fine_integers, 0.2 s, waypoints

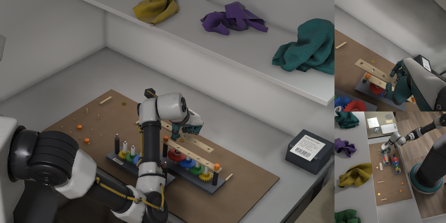R 518 -438 143, 6 9 -99, 83 -55 0, 9, tips 18 30 107, 18 62 108, 6 45 63, -10 43 56, -22 42 51. Base. Camera -861 -511 1263, 80 7 -60, 13 -99 5
51788,-43760,14315,-27213,-14630,-1499,871,1787,2984,10662,1771,6246,10819,638,4463,6305,-1041,4320,5559,-2203,4161,5076,0,0,0

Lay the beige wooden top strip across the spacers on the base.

50601,-38687,15267,-27066,-14849,-1484,0,1748,3369,10483,1877,5520,10509,636,4465,6297,-1064,4352,5536,-2133,4077,5137,-1,-8,-1
